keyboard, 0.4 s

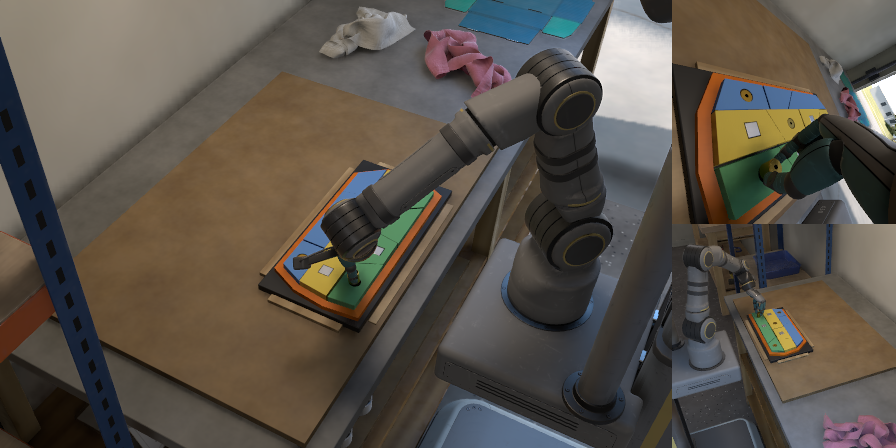R 36 890 830, 13 99 -3, -2 3 100, 6, tips 13 25 104, 13 51 106, 6 37 53. Base. Camera 1798, 1 69 73, 100 -1 0

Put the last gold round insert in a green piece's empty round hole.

> d3 f6 s2 i4 j5 x6
